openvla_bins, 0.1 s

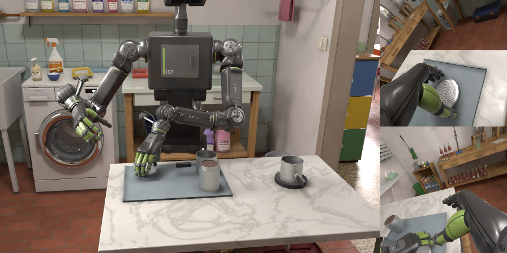R -307 12 1354, 82 57 9, -13 33 -93, 88, tips 15 -5 125, 21 96 127, 4 99 125, -12 99 122, -27 98 106. L -167 159 1471, -2 94 35, 54 -28 79, 86, tips 15 4 125, 21 -97 126, 4 -97 126, -13 -98 121, -27 -96 107. Base. Camera 683, 2 -94 -34

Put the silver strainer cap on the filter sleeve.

128 128 128 128 128 128 233 128 128 128 128 128 128 128 128 128 128 128 128 128 128 128 128 129 128 128 128 128 174 128 127 128 128 128 128 128 130 128 128 129 128 127 130 129 128 128 128
